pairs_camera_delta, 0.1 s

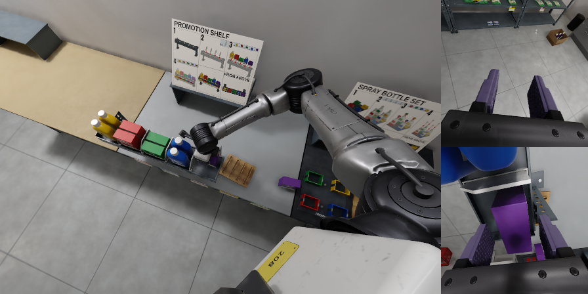R -53 32 734, 0 36 93, 35 -88 34, 66. L -560 717 277, -71 66 24, -64 -75 15, 44. Base. Head -40 69. Camera 1800, 0 -36 -93

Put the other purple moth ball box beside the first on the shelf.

R: position x=+10 y=-19 z=-17 rotation rx=+0.1 ry=+0.0 rz=+0.0 | L: position x=+0 y=+0 z=+0 | base forward=+0 left=+0 turn_left=+0.0 | head pan=+0.1 tilt=+0.0
